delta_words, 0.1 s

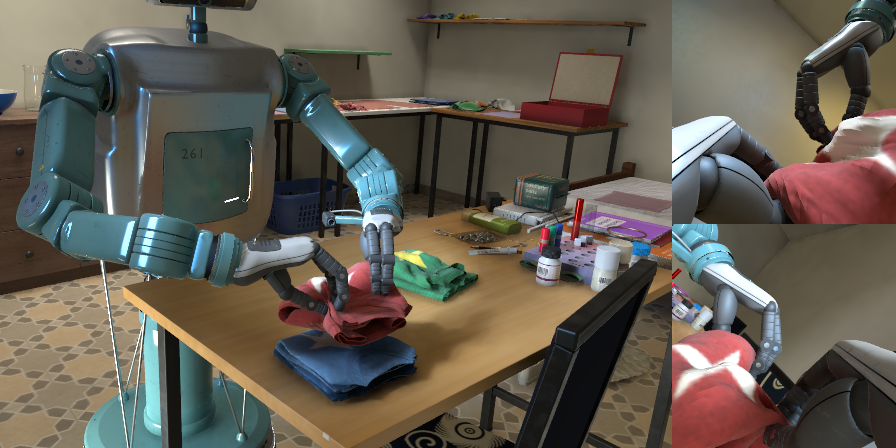R 3 331 764, 60 79 13, 77 -62 15, 3, tips 14 41 123, 16 59 125, 3 59 125. L 73 332 830, 1 79 -62, -1 62 79, 0, tips 16 -43 122, 18 -59 125, 4 -56 124. Base. Camera 440, 1 28 96, 100 -4 0

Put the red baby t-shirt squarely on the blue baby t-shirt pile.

R down 1 near 7 tipaway 0 close 3t505525488i503480491m501489495 L right 1 down 1 near 7 cw 1 close 1t503477489i502521491m500507497 B500500500
